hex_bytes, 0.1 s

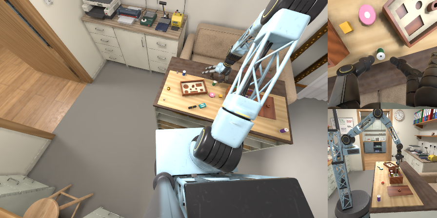R 457 858 698, -5 100 4, -80 -7 60, 41, tips 0 -33 176, 30 124 157, 0 31 179, -30 124 157. Camera 951, 0 90 43, 100 0 0

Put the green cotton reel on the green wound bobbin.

7F07E684D800800800C4380083D8018008008008007BF801800800800
